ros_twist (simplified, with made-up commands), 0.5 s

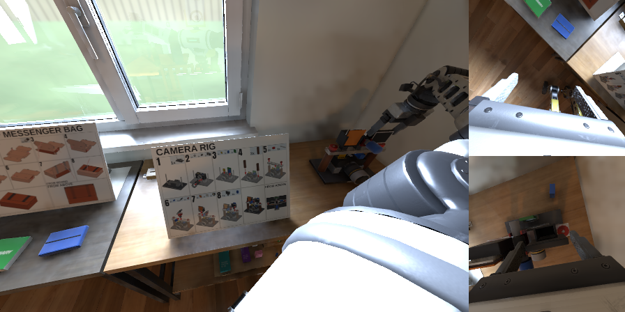R 129 -818 216, 23 -16 -96, -56 -83 0, 88. L 391 281 337, 15 0 -99, 0 -100 0, 110. Base. Head -40 41. Camera 104 -54 540, 58 -48 -66, -64 -76 0

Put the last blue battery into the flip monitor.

right_twist: {linear: {x: 0.016, y: 0.063, z: 0.091}, angular: {x: 0.01, y: 0.01, z: 0.00}}
right_gripper: {position: 0.069}
left_twist: {linear: {x: 0.000, y: 0.000, z: 0.000}, angular: {x: 0.00, y: 0.00, z: 0.00}}
left_gripper: {position: 0.110}
cmd_vel: {linear: {x: 0.000, y: 0.000}, angular: {z: 0.000}}
head: {pan: 0.00, tilt: 0.00}
